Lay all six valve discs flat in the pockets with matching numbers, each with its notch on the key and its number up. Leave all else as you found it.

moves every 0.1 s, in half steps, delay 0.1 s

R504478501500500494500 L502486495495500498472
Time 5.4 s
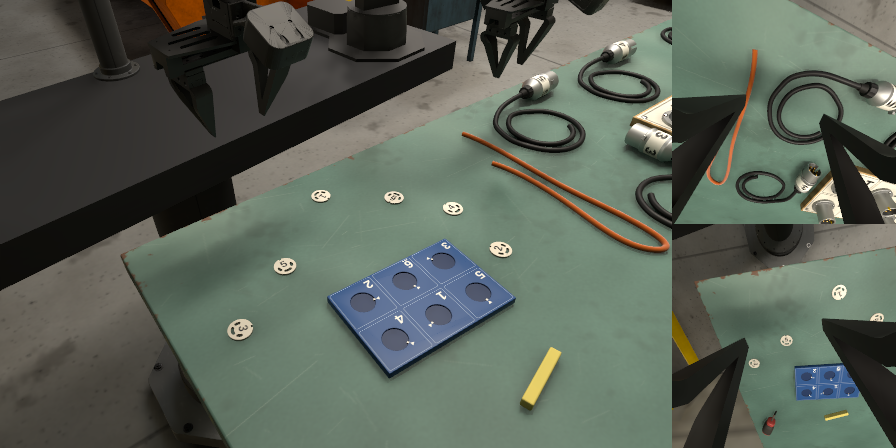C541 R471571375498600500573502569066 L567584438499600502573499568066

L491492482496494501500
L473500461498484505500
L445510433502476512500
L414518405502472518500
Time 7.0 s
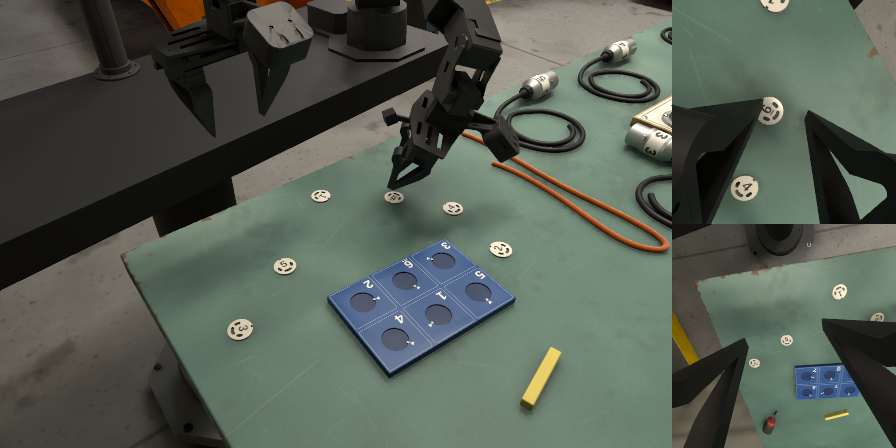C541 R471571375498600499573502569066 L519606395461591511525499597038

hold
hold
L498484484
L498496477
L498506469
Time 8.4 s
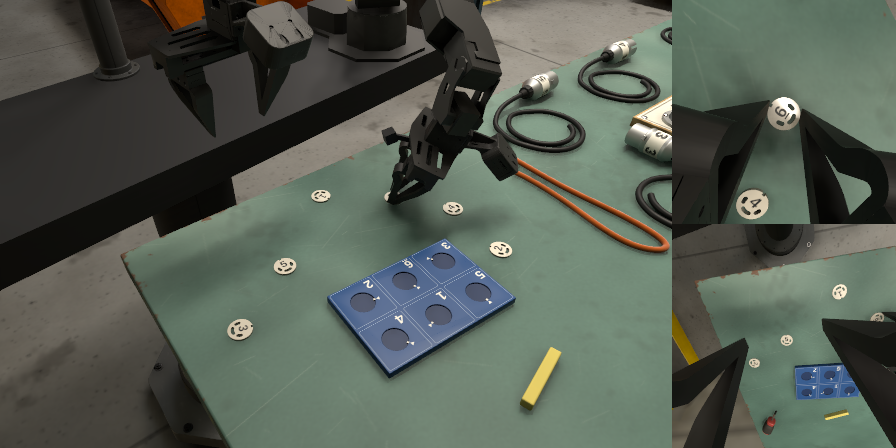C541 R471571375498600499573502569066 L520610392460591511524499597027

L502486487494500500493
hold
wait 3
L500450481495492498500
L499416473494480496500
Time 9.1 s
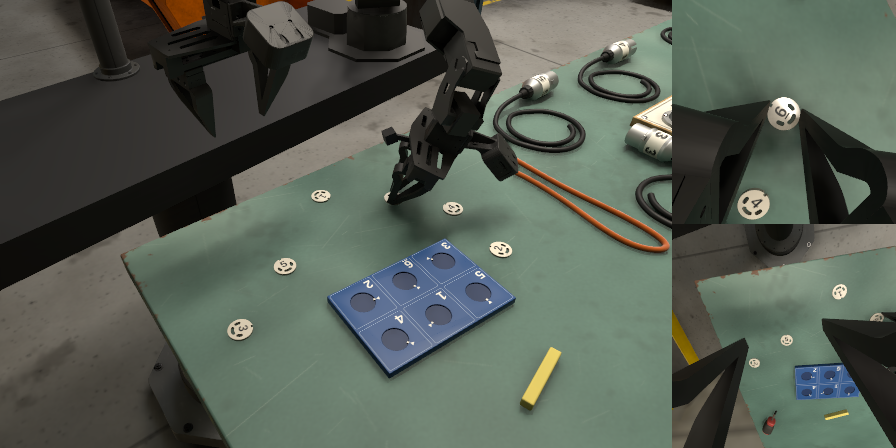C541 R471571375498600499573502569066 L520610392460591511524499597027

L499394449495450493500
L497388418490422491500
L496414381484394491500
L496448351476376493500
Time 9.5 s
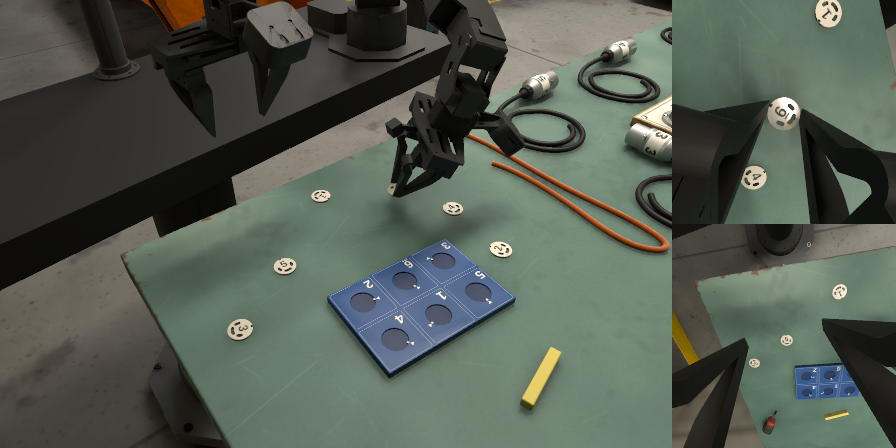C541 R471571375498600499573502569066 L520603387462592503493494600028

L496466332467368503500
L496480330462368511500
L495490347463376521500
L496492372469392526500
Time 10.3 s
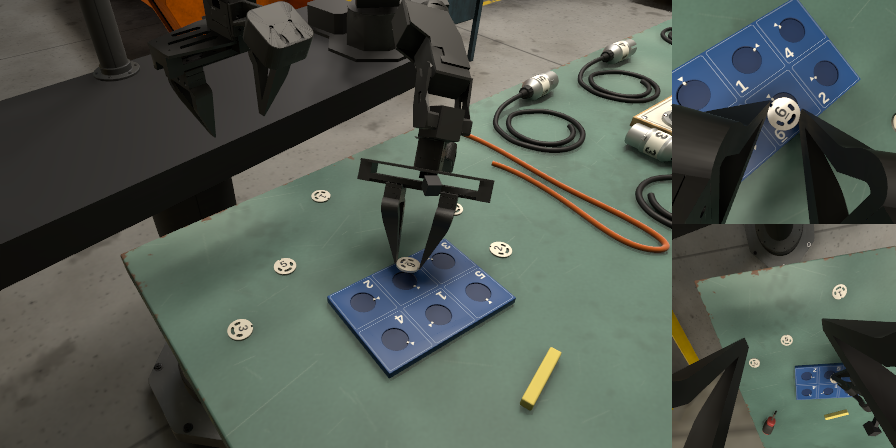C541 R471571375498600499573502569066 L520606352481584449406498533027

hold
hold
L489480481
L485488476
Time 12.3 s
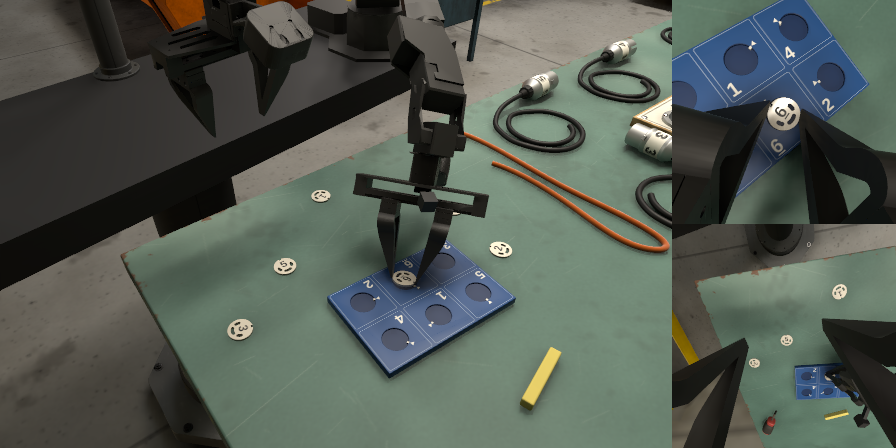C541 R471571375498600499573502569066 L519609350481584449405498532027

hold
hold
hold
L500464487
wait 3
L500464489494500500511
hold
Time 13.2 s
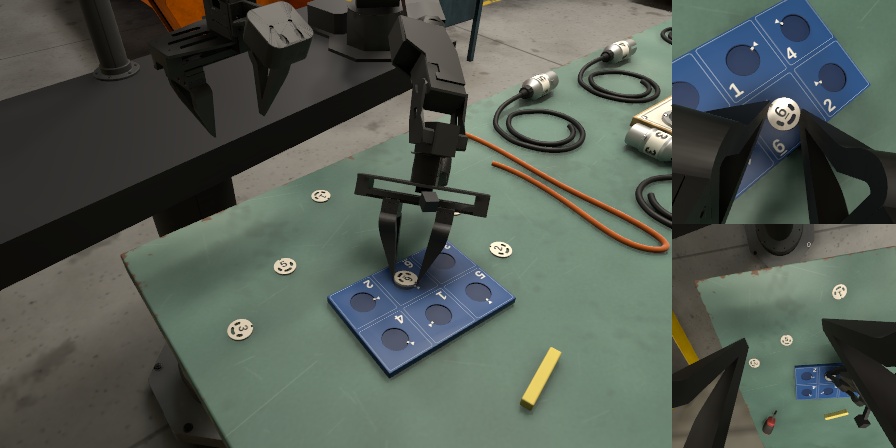C541 R471571375498600499573502569066 L520609350481584449405498532027

hold
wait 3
L506436487489498500500
L515414488
L531408498494492500500
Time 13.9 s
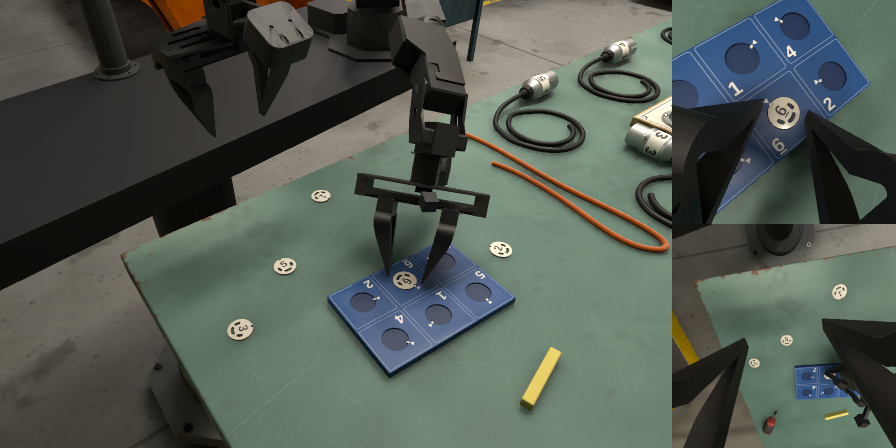C541 R471571375498600499573502569066 L519609350481584450405498532038

L553408513497488499500
L586424529504480499500
L615440544507476495500
L633452553511472494500
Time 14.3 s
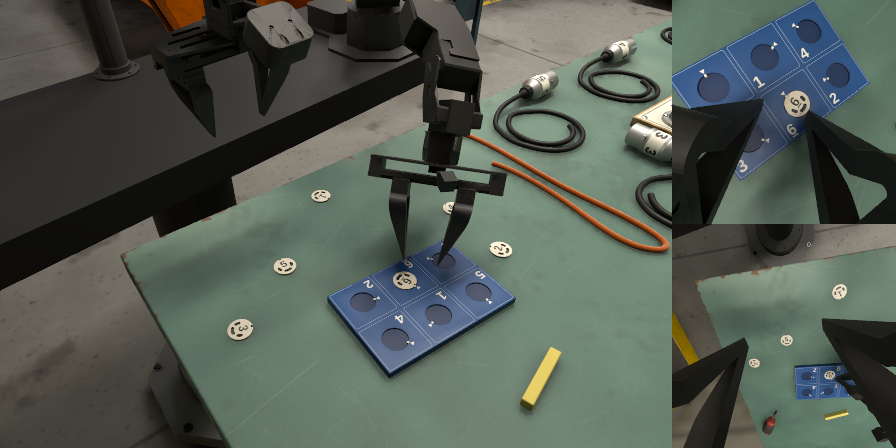C541 R471571375498600499573502569066 L526604354484586452404497527038

L638458555511472494500
L621472549509472495500
L595488536507476495500
L560496515501482497500
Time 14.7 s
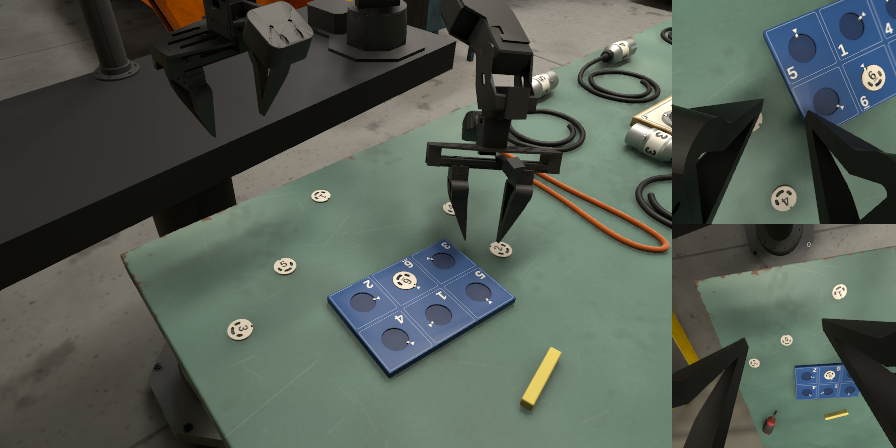C541 R471571375498600499573502569066 L545605363493591459401497511038

L535496496
L517494488
hold
hold
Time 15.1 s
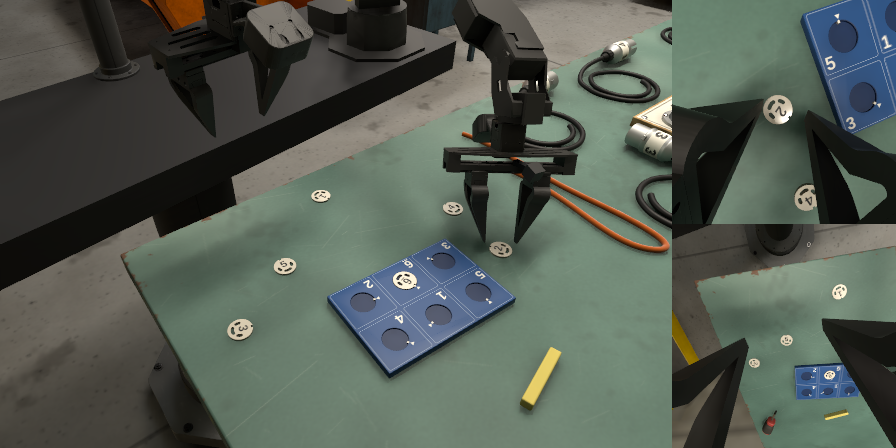C541 R471571375498600499573502569066 L550609365495592461400497506038

hold
L515482482
L518490479
L519492481
hold
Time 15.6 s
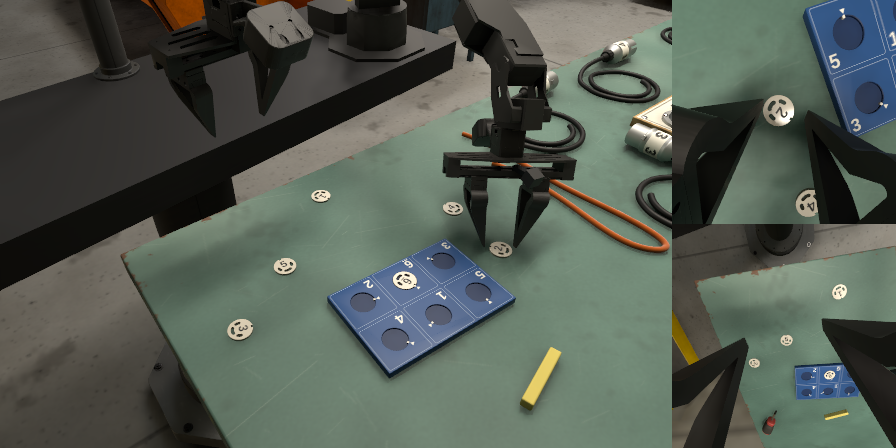C541 R471571375498600499573502569066 L550610365495592461400497506038

L514478485493498498500
hold
hold
hold
L510476486
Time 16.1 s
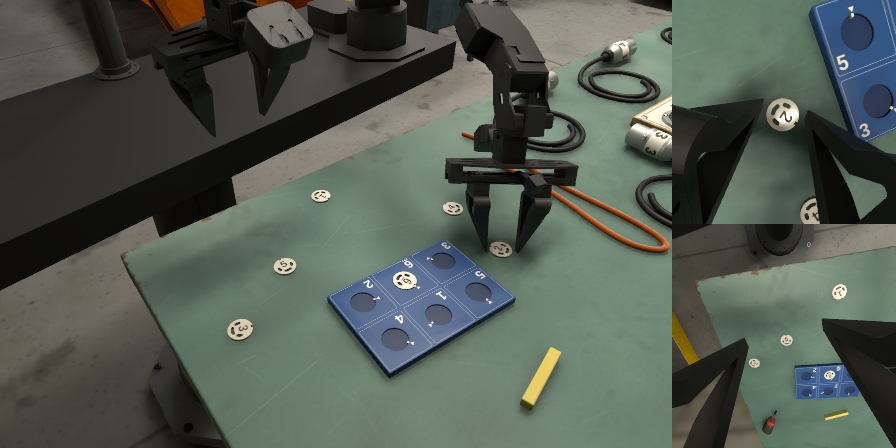C541 R471571375498600499573502569066 L551611364495592461400497506038

L510476486493498498486
hold
hold
L508476487493498498493
hold
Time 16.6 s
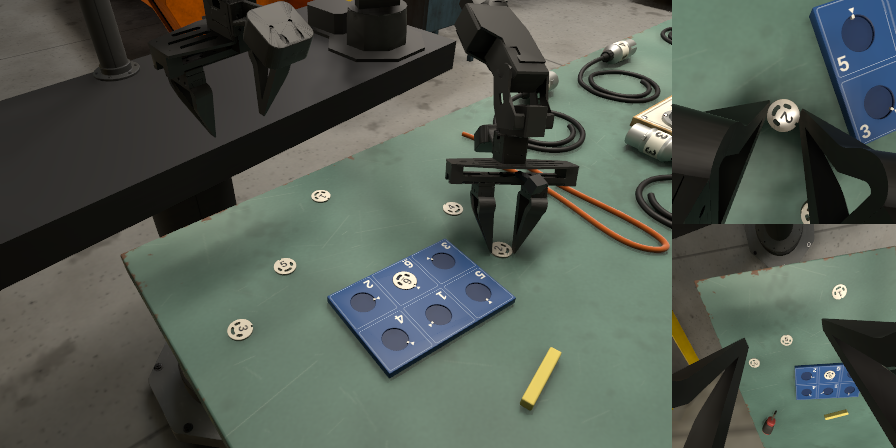C541 R471571375498600499573502569066 L551611364495592461400497506027

hold
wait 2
L500436483492508496500
L489398481488518491500
L464378483490538489500
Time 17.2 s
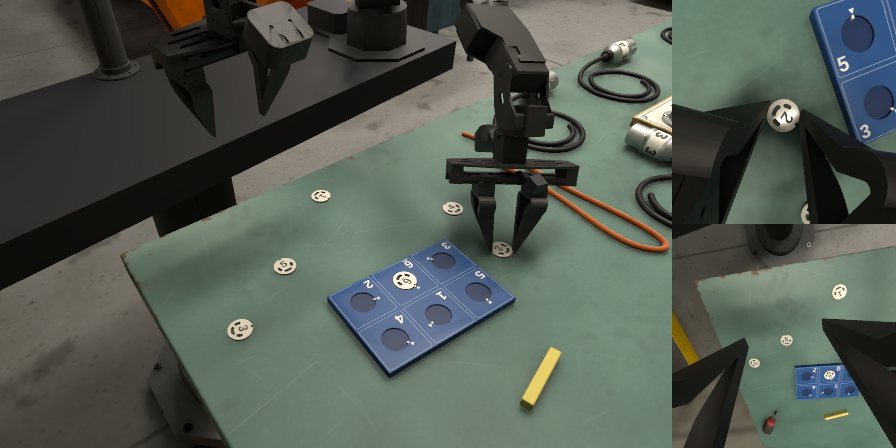C541 R471571375498600499573502569066 L551611364495592462400498507027

L433372485489556487500
L387398493495576491500
L348434500499588498500
L321458510501596504500
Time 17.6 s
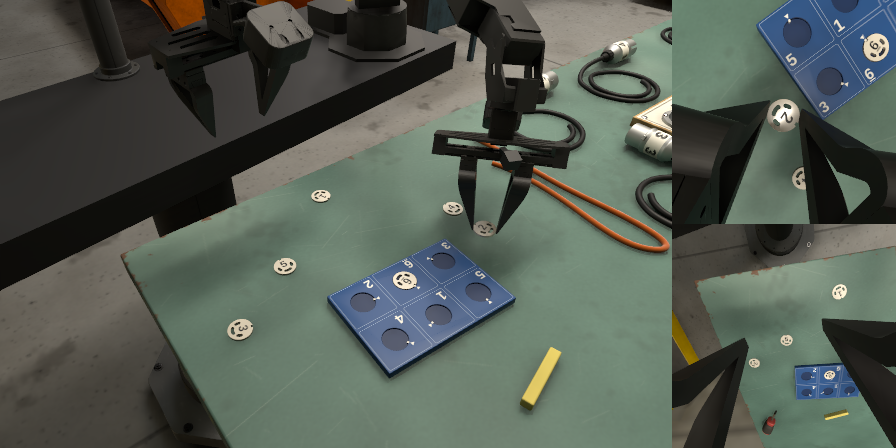C541 R471571375498600499573502569066 L542603365488593466407502537027

R503478501 L312468515501598508500
L309480518498598511500
L316492518496596514500
L340502514490588514500
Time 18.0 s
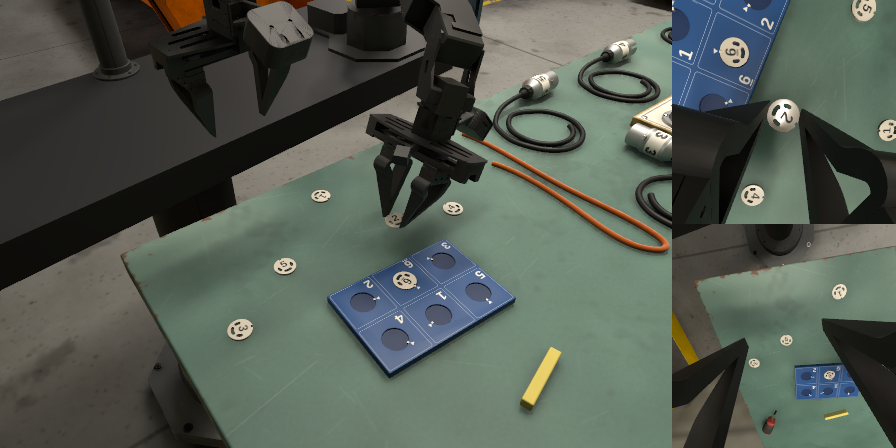C541 R471571375498600499573502569066 L514602369470593481440497580027

L370512510488576513500
L417520504489552510500
L458526500
L486520496
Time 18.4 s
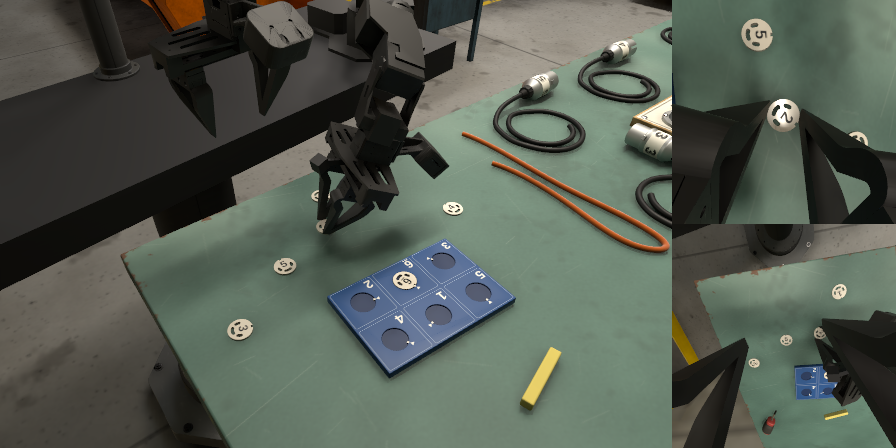C541 R471571375498600499573502569066 L495608373459591493476496597027

L499510492494502502511
L501502496
hold
hold
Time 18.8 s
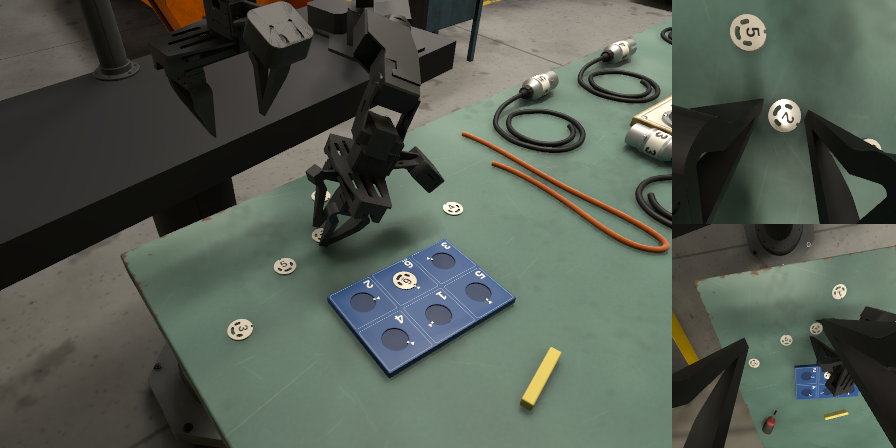C541 R471571375498600499573502569066 L494611372458590493478498597038

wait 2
R504472475502506493500 L507458495496498499500
R504468446501512491500 L516426492494492500500
R507466400501524491500 L535410496495480498500
R507464364501532491500 L558400501494468496500
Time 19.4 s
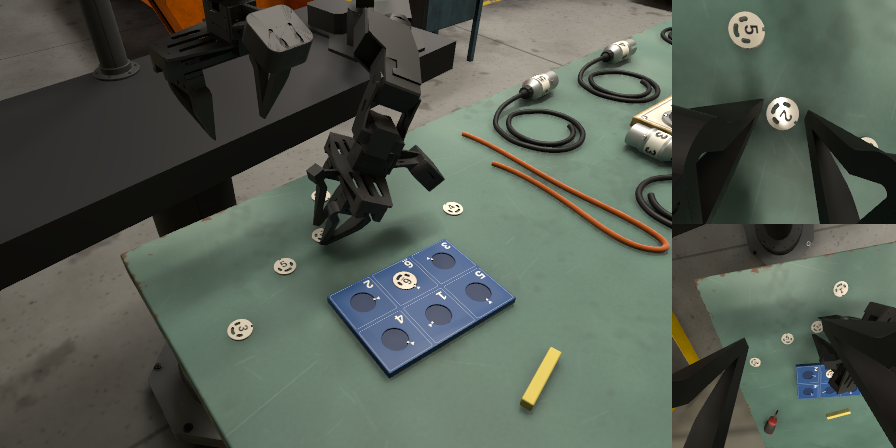C541 R472572373498600499574502567066 L494610373458590493476496597038

R511468361502532493500 L593416510495452493500
R510476382502526493500 L619438520497442491500
R509478429502516493500 L637456528497434491500
R510480467 L645462532496432489500
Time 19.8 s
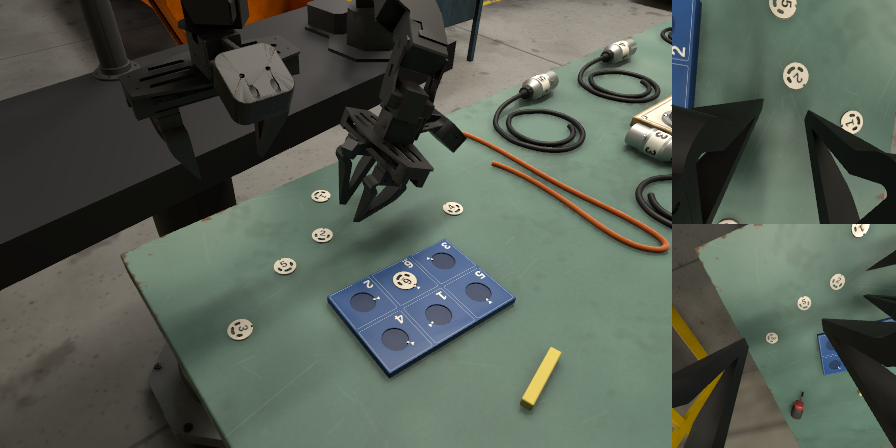C541 R472571352498600500584501554066 L507603376464592486453495588038

L643464534493432492500
L640466536493434492500
R508482499 L626476532492438494500
L606486524492446496500
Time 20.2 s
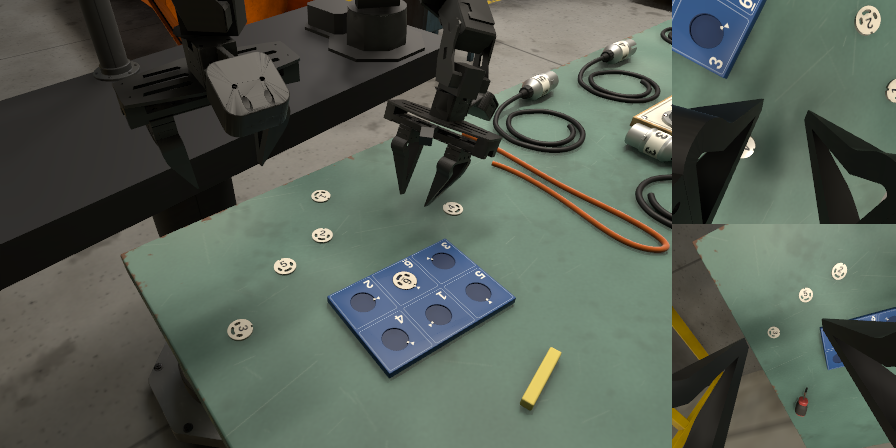C541 R473571350499600500585501552066 L528604383475594476425497566038

L573500508493460498500
L542506494494476500500
L519500487
hold
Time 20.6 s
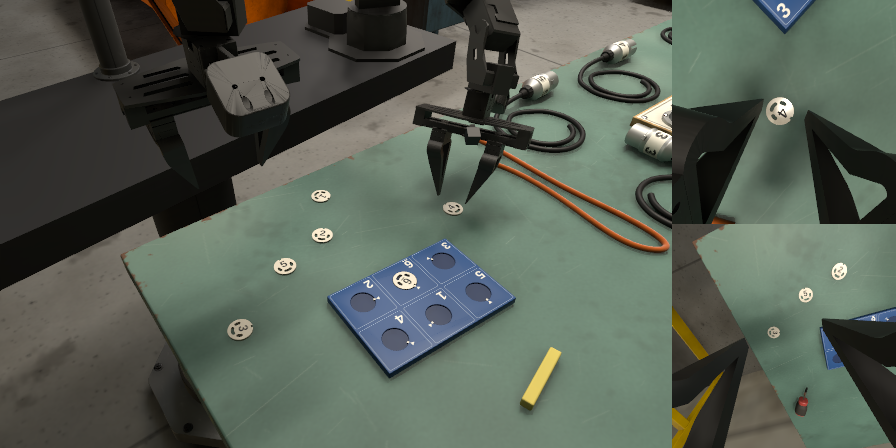C541 R473571350499600501585501552066 L539606385481594471413498548038

hold
hold
L507504495
L509516497
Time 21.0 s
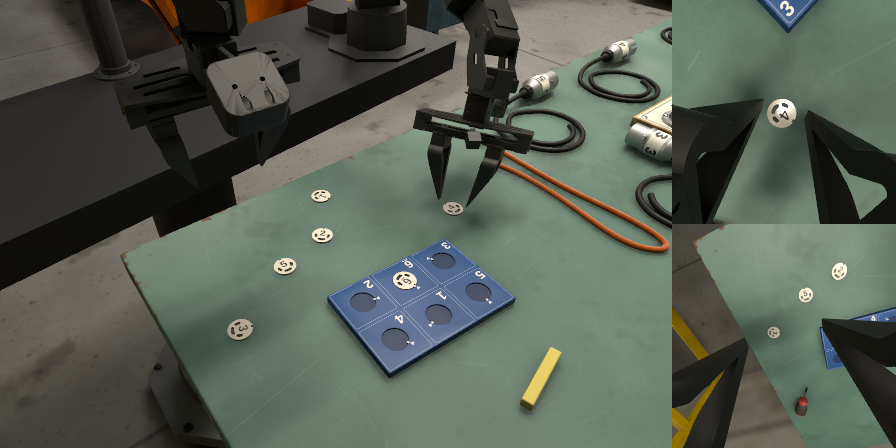C541 R473571350499600501585501552066 L539608385481594471412498548038

L508518499
hold
hold
hold
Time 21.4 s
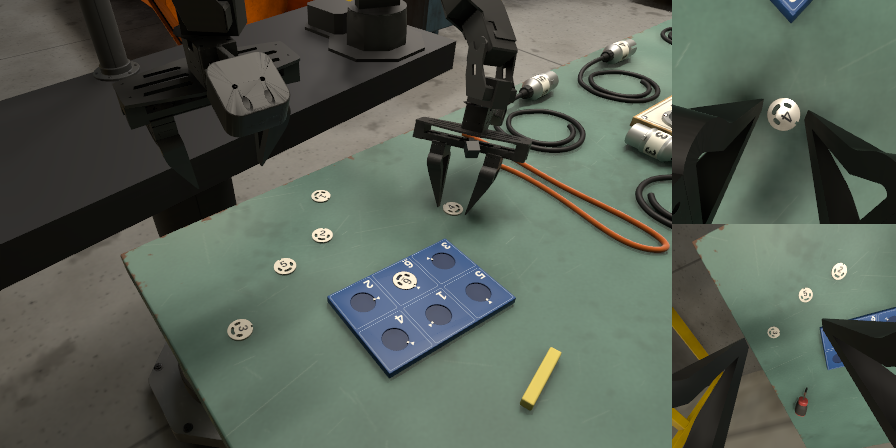C541 R473571350499600501585501552066 L540611385481594470412498548038

hold
L505492496498498501486
L504492494
hold
L504492494497498499493
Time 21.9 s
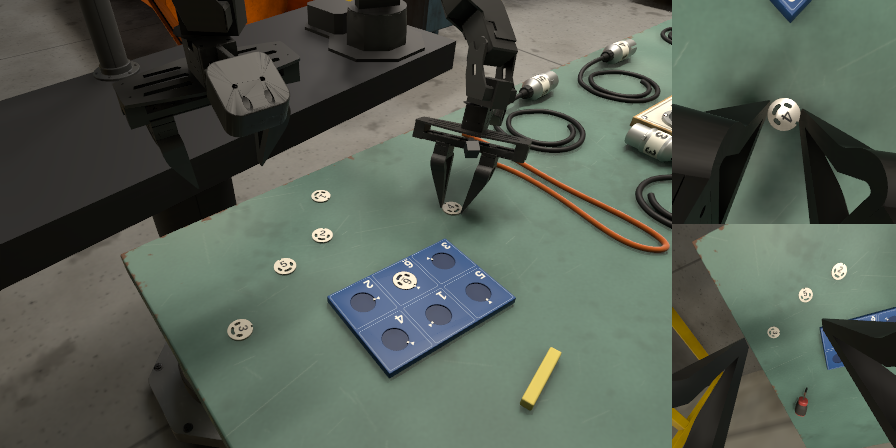C541 R473571350499600501585501552066 L539611385481594470412497547027

hold
hold
L504492494497500499504
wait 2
L500456487492506496500
L489424481488514496500
L466408476487528492500
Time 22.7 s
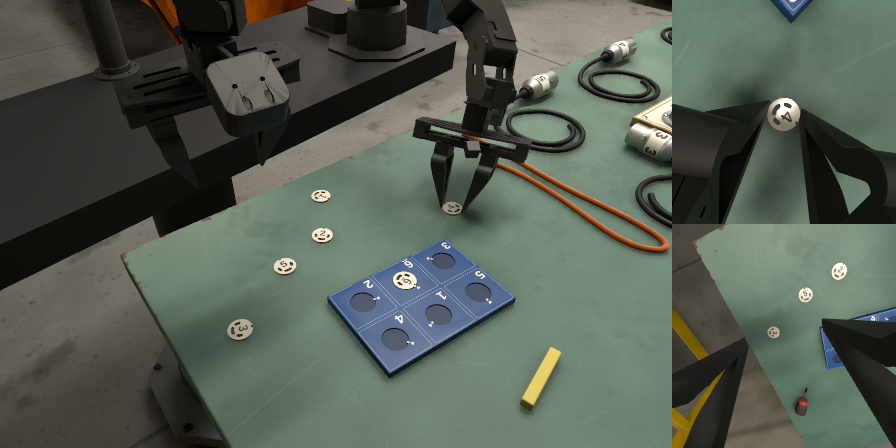C541 R473571350499600501585501552066 L539611385481594470412497547027

L434402470487540492500
L388428471491554493500
L349460474496564495500
L323472473497570499500
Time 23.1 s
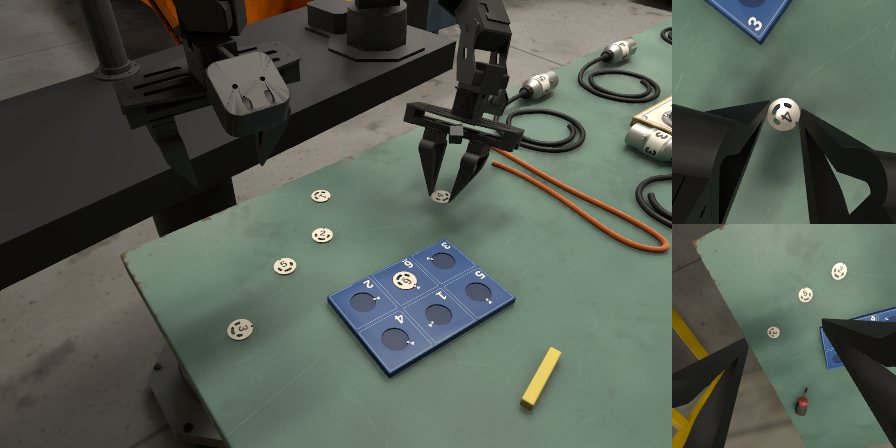C541 R473571350499600501585501552066 L533605385478594474421499562027

L310482473499570503500
L307484474498570505500
L312484477496566506500
L333494478494560506500
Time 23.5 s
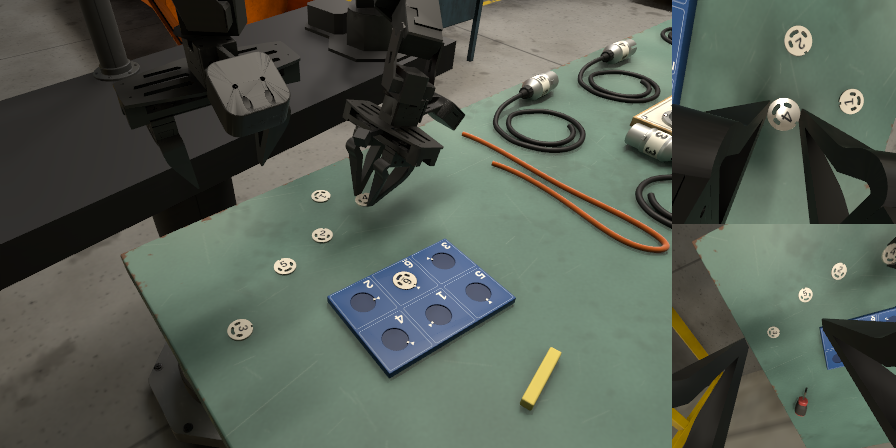C541 R473571350499600501585501552066 L505604382470594485450498586027

L364506480494550506500
L412518486
L456522490497516503500
L486516490
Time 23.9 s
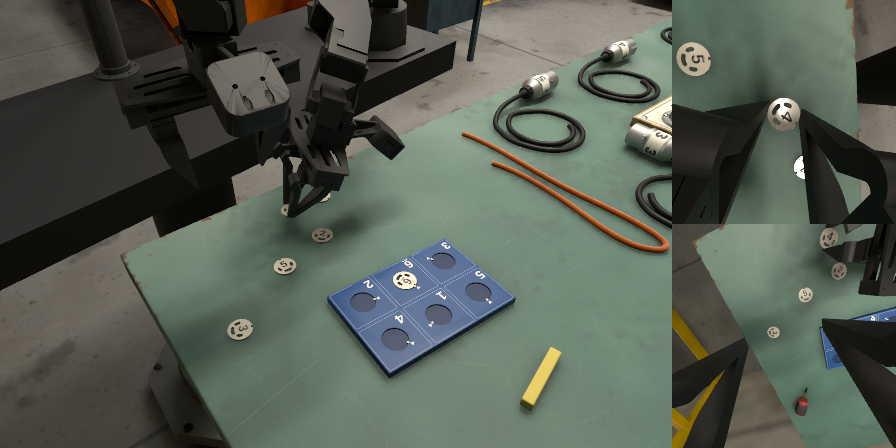C541 R473571350499600501585501552066 L482608381465593495477497597027

L498506488494502502511
L498498488
L500498489
hold
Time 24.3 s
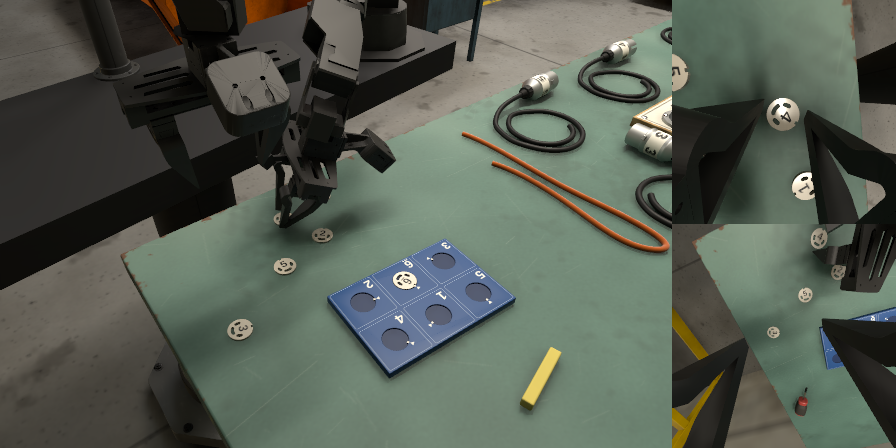C541 R473571350499600501585501552066 L481611381464593496479496598037

hold
hold
L505448485492500501500
R507486502501500496472 L512404481487502500500
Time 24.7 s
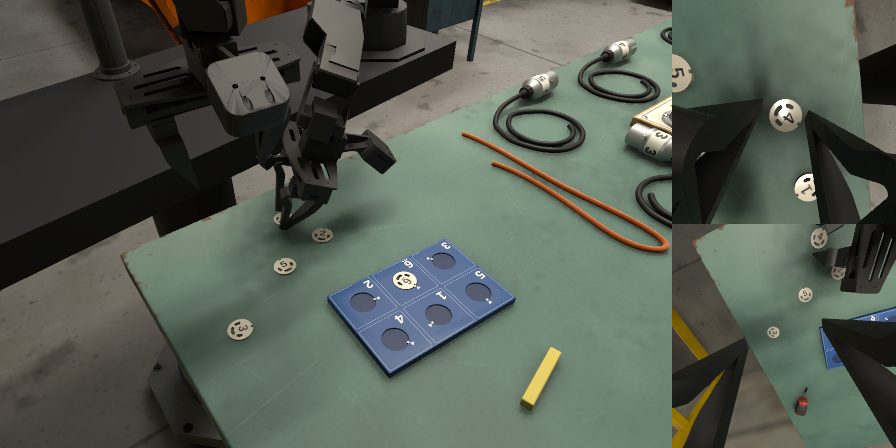C541 R473571350499600501585501552066 L481611381464593495479497598038

R509502518506504498500 L534386482489498500500
R511522538511510500500 L561376481487490500500
R514548563518514502500 L602398477487478500500
R515568584525516504500 L639426474489468500500
